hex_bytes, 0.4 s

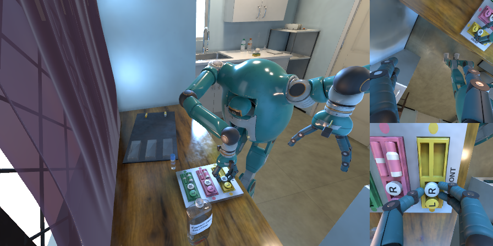R 167 644 561, 0 100 0, 95 0 31, 27, tips 0 -23 146, 12 21 146, -12 21 146. L 411 386 430, 0 100 0, -68 0 73, 126, tips 0 75 145, 12 -74 147, -12 -74 147. Base. Camera 689, -1 53 85, 100 2 0

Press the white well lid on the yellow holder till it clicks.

8017FD79F800800800C2C8008008008008137FB80080D800800800800800800800000800800800800800800800800800800800800
